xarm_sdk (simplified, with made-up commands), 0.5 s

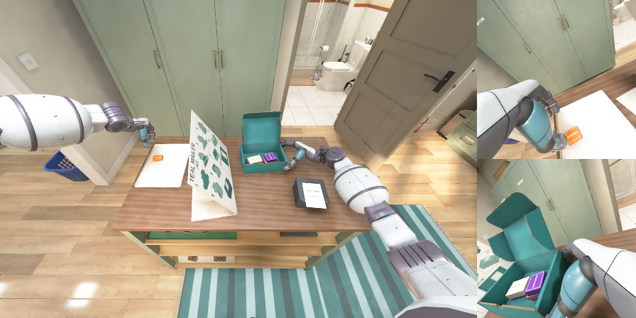R 741 -228 887, -7 86 -50, 100 8 -1, 119, tips 21 -22 147, 30 142 146, 6 141 148. L 749 438 986, 2 0 -100, -99 -16 -2, 51, tips 22 -22 154, 30 -93 155, 6 -94 155. Base. Head 0 47. Camera 109 0 1547, 68 0 -73, 0 -100 0
right.set_servo_cartesian([740.5, -227.9, 886.8, -179.0, -60.1, 93.6])
right.set_gripper_position(850)
right.move_thumb(20.7, -21.5, 146.8)
right.move_index(29.5, 142.4, 145.6)
right.move_middle(5.6, 141.3, 147.8)
left.set_servo_cartesian([749.4, 437.9, 985.8, -178.6, -0.1, -80.7])
left.set_gripper_position(365)
left.move_thumb(21.6, -22.1, 153.6)
left.move_index(29.9, -93.4, 154.9)
left.move_middle(5.6, -93.6, 154.7)
base.move(0.0, 0.0, 0.0)
head.move(0.0, 47.0)

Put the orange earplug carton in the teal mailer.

right.set_servo_cartesian([740.4, -228.2, 886.5, -178.8, -60.1, 93.4])
right.move_thumb(21.0, -12.3, 149.5)
right.move_index(29.7, 137.7, 147.7)
right.move_middle(4.9, 136.8, 148.5)
left.set_servo_cartesian([753.0, 438.8, 928.9, -178.3, -0.1, -81.2])
left.set_gripper_position(364)
left.move_thumb(21.5, -21.5, 153.6)
left.move_index(29.9, -93.6, 154.9)
left.move_middle(5.5, -93.6, 154.7)
base.move(0.0, -0.1, 0.0)
